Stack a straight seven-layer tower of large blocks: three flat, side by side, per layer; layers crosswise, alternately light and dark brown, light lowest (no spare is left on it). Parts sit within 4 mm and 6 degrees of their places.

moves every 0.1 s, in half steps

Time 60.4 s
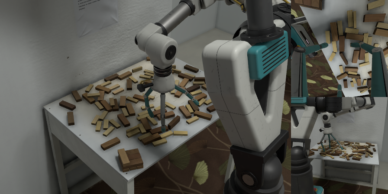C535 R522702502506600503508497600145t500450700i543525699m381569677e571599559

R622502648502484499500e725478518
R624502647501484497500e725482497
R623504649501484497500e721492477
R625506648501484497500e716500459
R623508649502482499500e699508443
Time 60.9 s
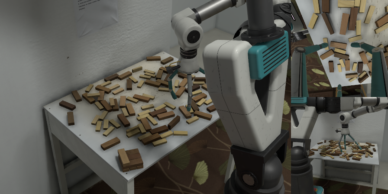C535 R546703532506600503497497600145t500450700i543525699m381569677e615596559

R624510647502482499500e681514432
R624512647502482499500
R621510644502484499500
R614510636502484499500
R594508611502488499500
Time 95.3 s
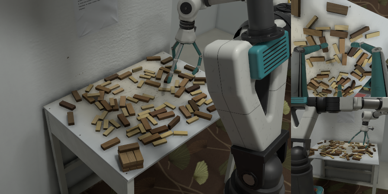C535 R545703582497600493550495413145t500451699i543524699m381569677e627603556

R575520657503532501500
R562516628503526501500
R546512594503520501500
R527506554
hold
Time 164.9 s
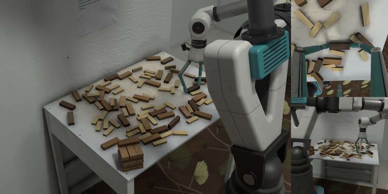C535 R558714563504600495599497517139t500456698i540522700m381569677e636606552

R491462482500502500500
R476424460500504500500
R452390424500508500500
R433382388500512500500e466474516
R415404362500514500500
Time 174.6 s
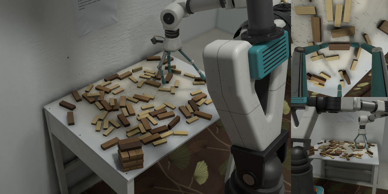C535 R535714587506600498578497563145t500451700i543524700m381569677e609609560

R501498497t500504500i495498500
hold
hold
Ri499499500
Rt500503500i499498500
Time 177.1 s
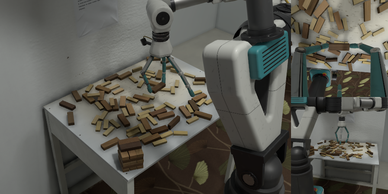C535 R518692531505600496595496530139t500454699i537522699m381569677e599602562

R447500317498536501500e381512498
R445500316500536500500e364512491
R446500318500536500500e354518481
R446502315497536499500e345522470
R447502317498536501500e343524457
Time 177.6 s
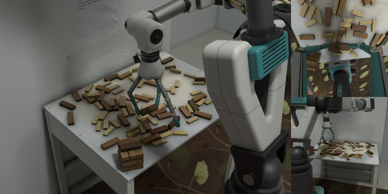C535 R508692495504600495600496507139t500454699i537522699m381569677e571605559

R446502318498536501500e337524442
R446500318498534501500e339524428
R446500323498534501500
R450500331498532501500
R460500362500528500500
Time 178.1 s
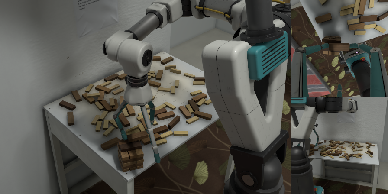C535 R497692460503600494599496484139t500454699i537522699m381569677e538609545

R470500398500520500500
R482502441
hold
R499502489498502501500
hold
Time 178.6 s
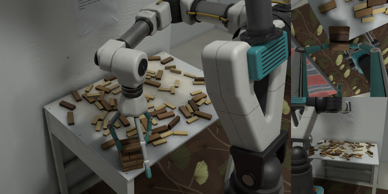C535 R494692450502600493597496477139t500454699i537522699m381569677e528611536

hold
hold
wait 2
R500504500
hold
hold
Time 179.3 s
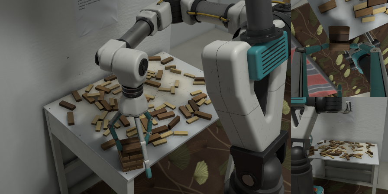C535 R494692450502600493597496477139t500454699i537522699m381569677e528611536

R498510501
R498516501501498502500
R498526501
R500528500
R500526500
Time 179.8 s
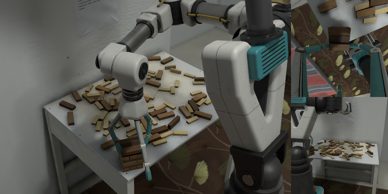C535 R494695451502600493597497478139t500454699i537522699m381569677e529613536

R498520501
hold
hold
hold
hold
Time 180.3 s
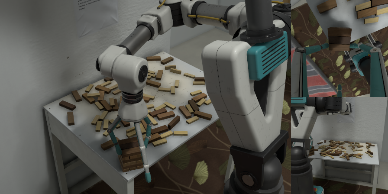C535 R494697451502600493597497478139t500454699i537522699m381569677e529614536

Rt500492500i507504500
Rt500488500i511506500
Rt500488500i512507500
Rt500501500i501501500
Rt500507500i496498500
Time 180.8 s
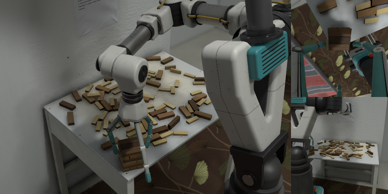C535 R494697451502600493597497478152t500445699i547527699m381569677e529614536

Rt500507500i495497500
Rt500504500i497498500
hold
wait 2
R503482501
R505466509
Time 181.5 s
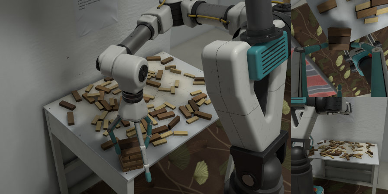C535 R494696451502600493598497478145t500451699i543525699m381569677e529614536

R518460533502498499500
R533470566
R552484606501496497500e606474579
R569492638499494498500e647476596
R577498656500494500500e676476596
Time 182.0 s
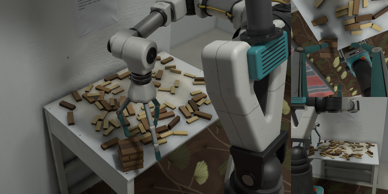C535 R502691469502600493598496480145t500451699i543525699m381569677e542609547

R582502665500494500500e693480585
R583510667500494500500e700484568
R584524666502494499500e699490550
R582548660502494499500e691502531
R577568652502494499500e671512515
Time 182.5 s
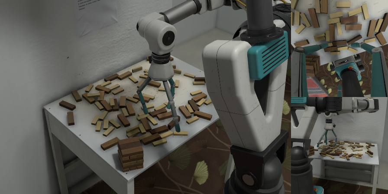C535 R518695502502600493599497484145t500451699i543525699m381569677e581606561

R564574624502494499500e635520502
R546568591e592516498
R527544554
hold
hold
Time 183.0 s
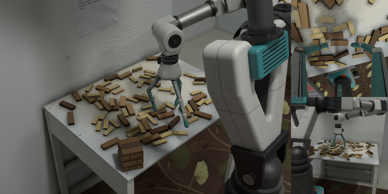C535 R525705517503600493599497487145t500451699i543525699m381569677e599608561

hold
hold
R499512498
R499524498
R499538498
R499544498
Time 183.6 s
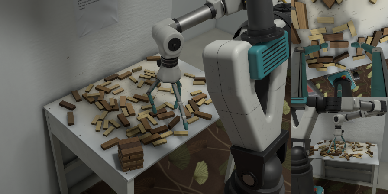C535 R525709517503600494599497486145t500451699i543525699m381569677e598610561

R501540497
R501532497
R499520498
hold
hold
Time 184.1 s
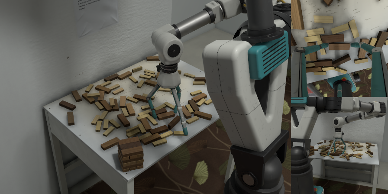C535 R525714517503600494599496486145t500451699i543525699m381569677e598613561

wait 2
Rt500505500i496498500
hold
Rt500503500i497498500
hold
Rt500501500i497498500
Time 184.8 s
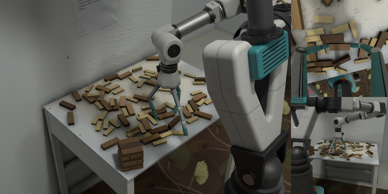C535 R525714517503600494599497486140t500455700i540523700m381569677e598613561

Rt500502500i496497500
Ri496496500
Rt500503500i496496500
Ri497496500
Rt500504500i498495499
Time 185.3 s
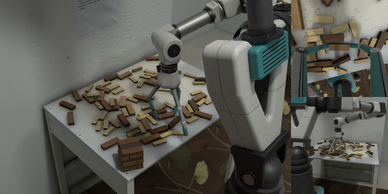C535 R525714517503600494599497486139t500455700i538522700m381569677e598613561

hold
hold
R500464496500498500500
R496426488500492500500
R481388465500476500500e480452506
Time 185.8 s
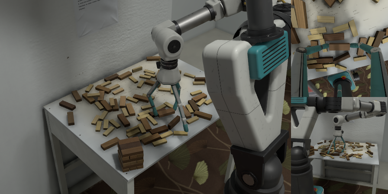C535 R525708517503600494599497488139t500455700i539522699m381569677e598611561

R466378437500456500500e442446506
R444390401500430500500
R430414374501410497500
R417446358501398497500
R412474352501392497500
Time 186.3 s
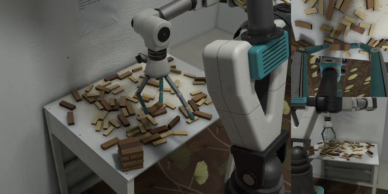C535 R513689496506600496592496539139t500455700i539522699m381569677e576603560

R409490351500390500500e306498439
R407498352498390501500e313500423
R405500358498394501500
R409502365498400501500
R425502390498418501500
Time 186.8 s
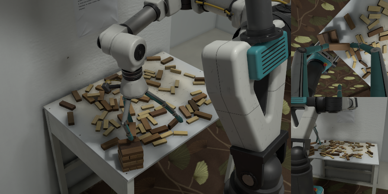C535 R495689469508600501543496590139t500455700i539522699m381569677e538603545

R445500418499440503500
R469500451499464503500
R485502476
hold
hold
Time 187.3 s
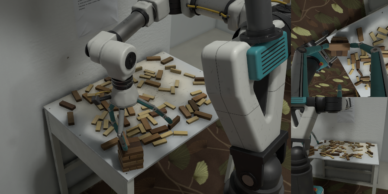C535 R490689461506600502523497597139t500455700i539522699m381569677e527603536

hold
R499508498500502500500
R499516498500504500500
R499524498
R501528497
R501526497
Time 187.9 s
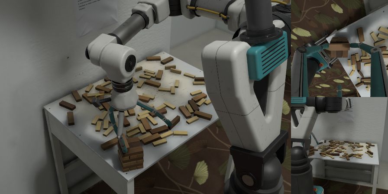C535 R489691461506600502524497597139t500455700i539522699m381569677e527605536

R501520497
hold
hold
hold
hold
Rt500492500i504502500
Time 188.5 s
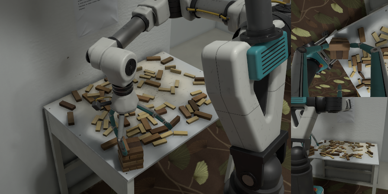C535 R489694461506600502524497597139t500455700i539522699m381569677e527606536

Rt500488500i505503500
Rt500486499i506504500
Rt500499500i501501500
Rt500506500i499500500
Rt500508500
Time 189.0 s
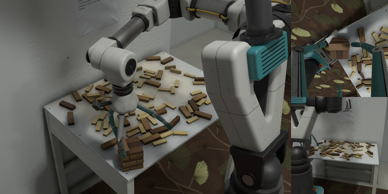C535 R489694461506600502524497597148t500446700i544525699m381569677e527606536

hold
Rt500502500i499500500
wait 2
R499484498
R500466500502502499500
R506460515
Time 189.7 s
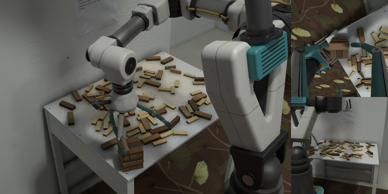C535 R489692461506600502524497597145t500451700i543525699m381569677e527605536

R514468538502506499500
R523484581500508500500
R535494620500514500500e605484577
R542498650500516500500
R548500665500518500500
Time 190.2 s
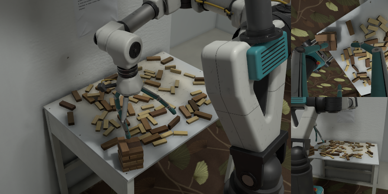C535 R494688477506600502531497595145t500451700i543525699m381569677e541601547

R551502670500518500500
R550502673500518500500
R551502675502518499500
R551500675502518499500e644490536
R551500675502520499500e636490525
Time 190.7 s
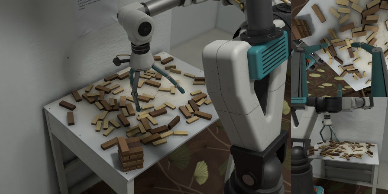C535 R503688512507600500542497591145t500451700i543525699m381569677e572600560

R551502675502520499500e625492517
R550510673502520499500e612500510
R551522675502518499500e598508504
R549534676502518499500e581514499
R549546676502518499500e567518498
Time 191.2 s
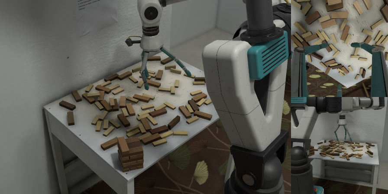C535 R513690547507600499554497584145t500451700i543525699m381569677e594600562

R551554675502518499500e548522497
R551560675503518501500e533526498
R549558671503518501500e517526498
R548554661503518501500
R539544631503514501500
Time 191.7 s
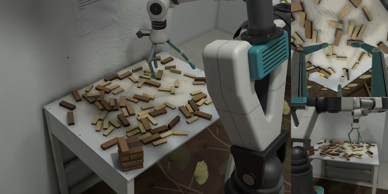C535 R522701581507600498564497577145t500451700i543525699m381569677e601604561

R528532594503510501500
R516520555503506501500
hold
hold
hold
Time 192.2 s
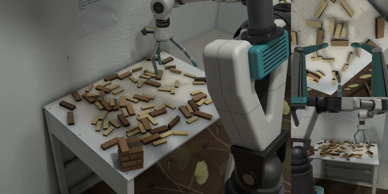C535 R526706594507600498567497574145t500451700i543525699m381569677e600606561

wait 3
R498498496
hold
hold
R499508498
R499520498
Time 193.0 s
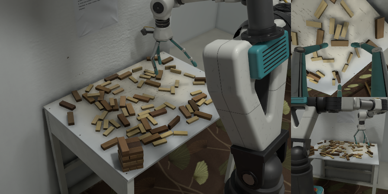C535 R525706594507600499567496574145t500451700i543525699m381569677e600606561

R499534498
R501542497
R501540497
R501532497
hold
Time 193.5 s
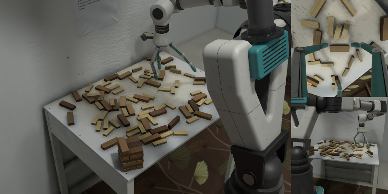C535 R525712594507600499567496574145t500451700i543525699m381569677e598609561

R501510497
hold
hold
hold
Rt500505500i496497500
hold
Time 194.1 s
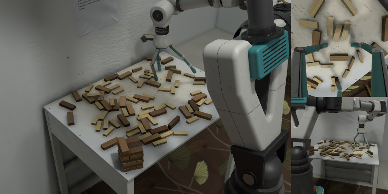C535 R525714594507600499567496574143t500452700i542524699m381569677e598610561

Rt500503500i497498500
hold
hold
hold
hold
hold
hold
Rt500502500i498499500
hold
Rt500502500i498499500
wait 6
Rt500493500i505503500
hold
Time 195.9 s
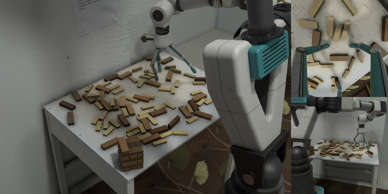C535 R525714594507600499567496574141t500453700i540523700m381569677e598610561

hold
Rt500499500
Ri501501500
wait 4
R501468497
R504440498
R520432491
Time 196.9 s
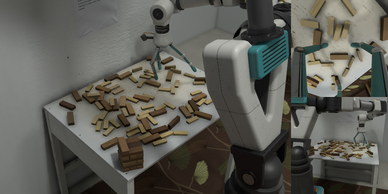C535 R525710594507600499567496574144t500451700i542524700m381569677e599609561

R540450485
R558480480
R562498480
R546506484499498498500
hold
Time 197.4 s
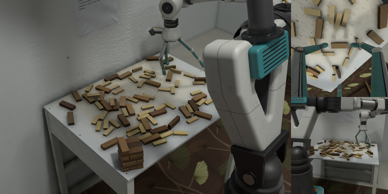C535 R535705591507600499567496574145t500451700i542524700m381569677e610606560

hold
R503500496500500500500
hold
hold
hold
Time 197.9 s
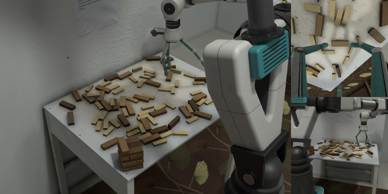C535 R536705590507600499567496574145t500451700i542524700m381569677e611606560

R500510500
R500522500
R500536500
R500544500e483514502
R501540497
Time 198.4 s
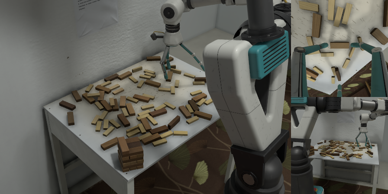C535 R536711591507600498567497574145t500451700i542524700m381569677e609607560

R501532497
hold
hold
R499504498
hold
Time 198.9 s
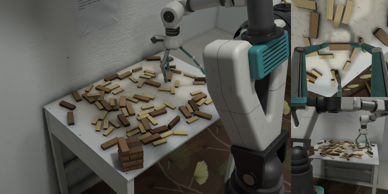C535 R536714591507600499567496574145t500451700i542524700m381569677e608608560

hold
hold
Rt500505500i496498500
hold
Rt500503500
Rt500501500
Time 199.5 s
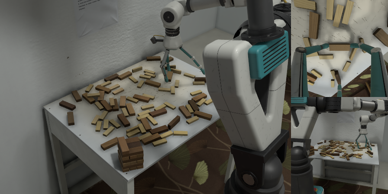C535 R536714591507600499567496574140t500455700i539523700m381569677e608608560

Rt500502500i498498500
Ri497497500
Rt500503500i497496500
Ri497495500
Rt500503499i497495499
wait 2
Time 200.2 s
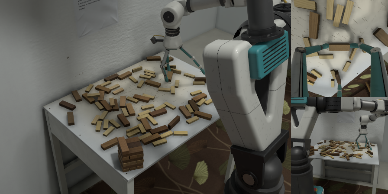C535 R536714591507600499567496574139t500455699i539522699m381569677e608608560

R499462494
R497424486
R487386459500496500500
R477376424500492500500
R463390381500486500500
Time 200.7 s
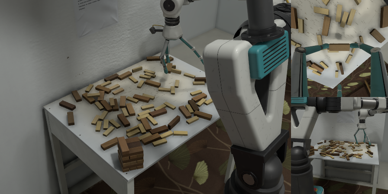C535 R533698584506600499565497576139t500455699i539522699m381569677e612603560

R453412348499484498500e490468503
R448444326499482498500e472478506
R446472318499480498500e450488509
R444490315499480498500e435498510
R442498316500480500500e419502510
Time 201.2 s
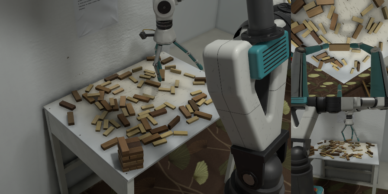C535 R523688551507600500555496584139t500455699i539522699m381569677e606599561

R441500314498480501500e404504508
R443502313498480501500e386506504
R444502315497480499500e372508498
R444500315497480499500e358510490
R442500316498480501500e345512479
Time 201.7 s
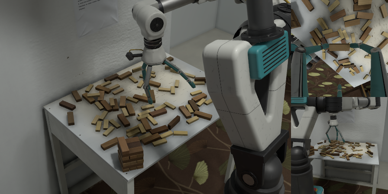C535 R512688515507600501543496590139t500455699i539522699m381569677e583599561

R443500313498480501500e336514465
R444502315500480500500e328514450
R444500315500480500500e329516435
R444500319500480500500e333516422
R447500329498480501500e347516414
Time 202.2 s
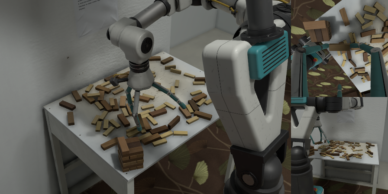C535 R500688479507600503530495595139t500455699i539522699m381569677e548602551

R457502360498484501500
R467502397498488501500
R483502439
hold
hold
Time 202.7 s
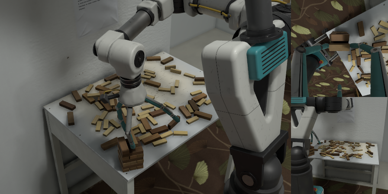C535 R495688462507600502524496597139t500455699i539522699m381569677e530603539

hold
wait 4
R500502500
hold
hold
R499510498
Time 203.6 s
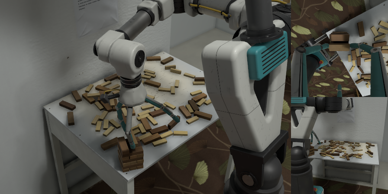C535 R495688463507600502524497597139t500455699i539522699m381569677e531604539

R497518499
R497526499
R497528499
R496524497
R496520497
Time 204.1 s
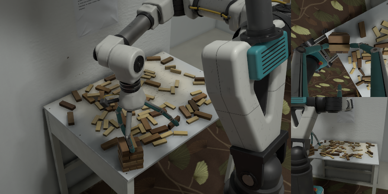C535 R495693463507600502524497597139t500455699i539522699m381569677e530606539

R496512497
hold
hold
hold
Rt500492501i507504500
Rt500488501i511506500
